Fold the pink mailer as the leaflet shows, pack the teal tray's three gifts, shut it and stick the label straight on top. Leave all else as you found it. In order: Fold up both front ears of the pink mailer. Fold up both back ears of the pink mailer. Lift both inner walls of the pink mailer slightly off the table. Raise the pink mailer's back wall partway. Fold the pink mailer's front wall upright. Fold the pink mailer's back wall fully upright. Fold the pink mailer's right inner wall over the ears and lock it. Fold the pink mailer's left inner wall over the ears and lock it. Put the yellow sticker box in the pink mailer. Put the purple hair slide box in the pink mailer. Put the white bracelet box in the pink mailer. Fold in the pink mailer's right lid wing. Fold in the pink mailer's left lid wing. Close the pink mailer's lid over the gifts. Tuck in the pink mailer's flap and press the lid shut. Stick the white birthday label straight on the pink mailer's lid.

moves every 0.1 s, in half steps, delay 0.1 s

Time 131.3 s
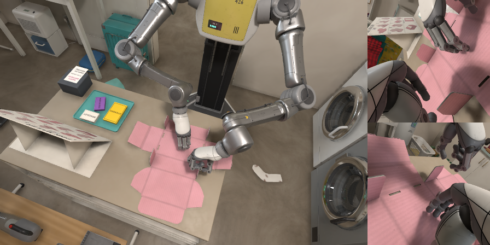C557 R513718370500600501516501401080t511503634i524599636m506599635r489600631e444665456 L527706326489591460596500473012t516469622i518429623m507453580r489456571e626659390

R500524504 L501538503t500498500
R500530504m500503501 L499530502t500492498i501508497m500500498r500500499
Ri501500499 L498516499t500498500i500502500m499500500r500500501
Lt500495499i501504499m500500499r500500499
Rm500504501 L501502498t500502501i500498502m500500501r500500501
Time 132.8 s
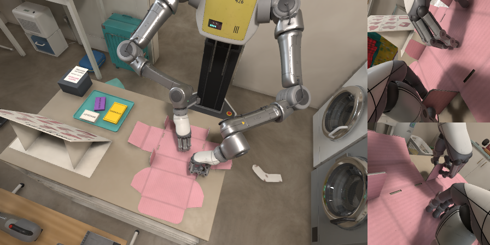C557 R513719370499600499516499401079t511502634i526600636m506597635r489600631e445666456 L527714327489591459596500473000t518460622i520443623m507453580r489456571e624662392

Rm501511502 L502488511t503476489i504518488m500500496
L504482519t503476488i504518488r500500497
Rm501512502 L506480528t503476489m500500497r500500497
Rt500503501m501513502 L509482534500500500500t502477488i504519487m500500497r500500497
L512484541t502477488m500500497r500500497
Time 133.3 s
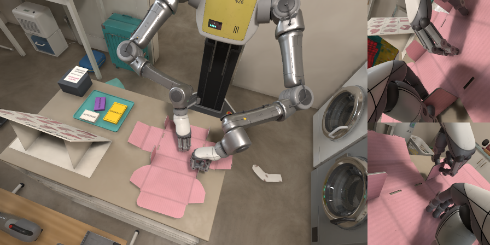C557 R513719370499600499516499401080t511502634i525600636m507596635r489600631e445666456 L529710331489590459596500473000t518457622i520443623m507453575r489456566e629662393

Rm500514502 L511488545t502478488m500500497r500500497
Ri499499499 L512496548t502478489i504520486m500500497r500499497
Rm500515501 L512504548t502478489m500500497r500499497
L511512545t502478489m500500497
Rm500516501 L512518541t502478488m500499497r500499498
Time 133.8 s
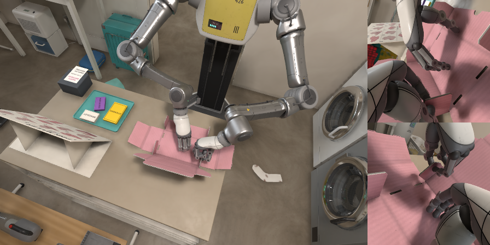C557 R513719370499600499516499401078t511503634i524599635m506597635r489600631e445666456 L532709342488590458596500473000t518457622i520443623m507453570r489455562e637666397

Rt500502500 L510522537t502478488
Rm500516501 L507522526t502478489r499498499
Rm500517501 L505520518t502478489
Ri500500501 L504514509t502478489
Rt500502500 L501506503t502478489
